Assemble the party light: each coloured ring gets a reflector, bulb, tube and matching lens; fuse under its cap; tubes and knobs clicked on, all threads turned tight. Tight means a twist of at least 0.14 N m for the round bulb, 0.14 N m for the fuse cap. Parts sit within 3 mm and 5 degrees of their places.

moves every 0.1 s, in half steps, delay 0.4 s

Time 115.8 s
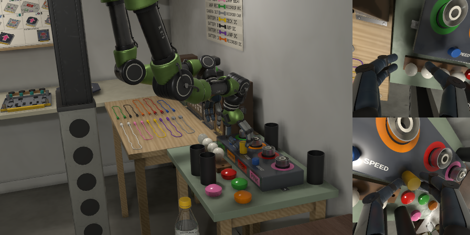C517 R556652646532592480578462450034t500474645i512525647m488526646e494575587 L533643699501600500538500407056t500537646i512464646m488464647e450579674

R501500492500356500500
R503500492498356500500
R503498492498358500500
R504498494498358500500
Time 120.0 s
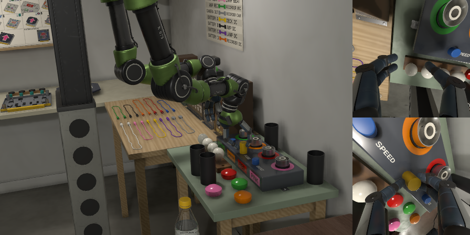C517 R556652646536592487588462470023t500479645i512519647m488520646e493575586 L533643699501600500538500407056t500537646i512464646m488464647e450579674

R508498499502642498500
R508498497502640500500
R506498498502624500500
R504498496500602498500
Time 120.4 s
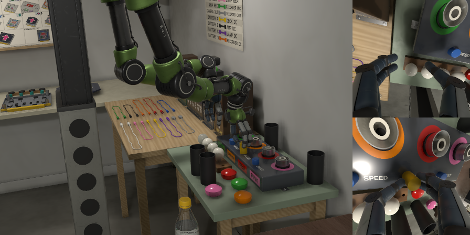C517 R556652646515592465536462415023t500479645i512519647m488520646e497574589 L533643699501600500538500407056t500537646i512464646m488464647e450579674

R502498498500566498500
R500498498
hold
hold
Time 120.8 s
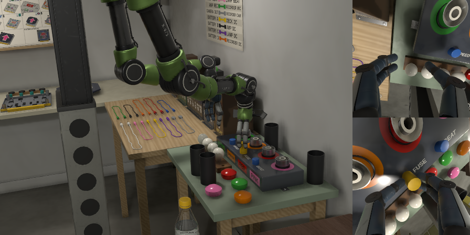C517 R557652646486593465466462414023t500479645i512519647m488520646e500572591 L533643699501600500538500407056t500537646i512464646m488464647e450579674

hold
hold
hold
hold
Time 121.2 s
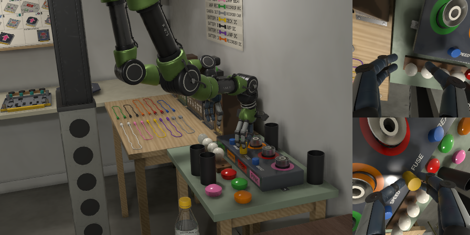C517 R557652646479593469449463423023t500479645i512519647m488520646e500572591 L533643699501600500538500407056t500537646i512464646m488464647e450579674

R498496496
Rt500508498i500492497m500494498
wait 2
Rt500504499i500496499m500498500
Rt500501500i500501500m500501500
Rt500499500i500502500m500502500
R498498498500496500500t500498500i500503500m500503500
R496498498500474500500t500497500i500504500m500504500
R494498500500444500500t500497499
R492500501500410500500m500501500
R492500501500384500500t500499500i500503500m500501500
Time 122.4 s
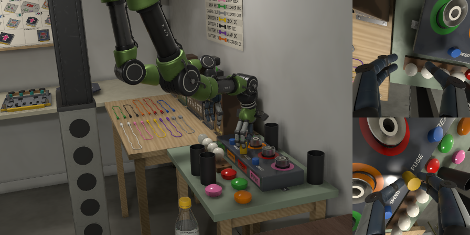C517 R557652646480593469449463423026t500477646i512520647m488521646e500572591 L533643699501600500538500407056t500537646i512464646m488464647e450579674

R490500499500368500500i500502500
R490498499500360500500
R490498497500358500500m500501500
R492498497500358502500
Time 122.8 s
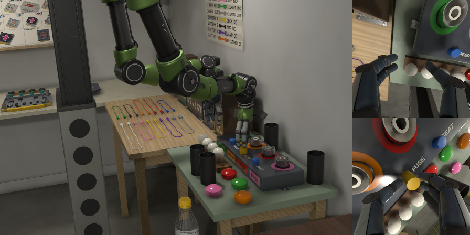C517 R557652646489593464471462412033t500474645i512524647m488524646e499572591 L533643699501600500538500407056t500537646i512464646m488464647e450579674

R494500494500360502500
R495500492500360502500
R495500490500360502500
R495500490500358502500
